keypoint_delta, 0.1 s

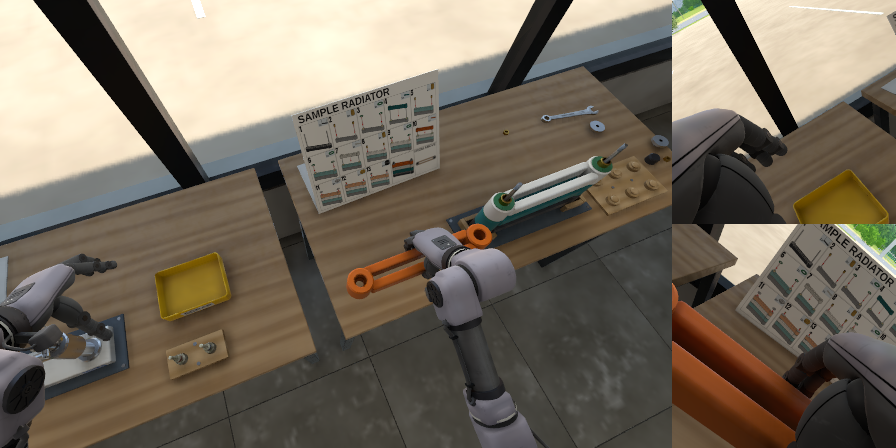R 191 714 250, 0 100 0, -39 -1 92, 50, tips 15 14 124, 23 80 125, 5 79 125, -12 41 57, -27 39 52. L -383 538 123, 19 98 6, 30 0 -95, 96, tips 15 12 123, 26 -105 124, 5 -106 125, -16 -106 122, -40 -102 103. Base. Head -17 64. Camera 873, 0 90 44, 100 0 0

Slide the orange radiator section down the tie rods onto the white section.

R495444520495499511505501484t503532492i499483497m500484496r500500500l500501499 L500500501 B500500500 E500500
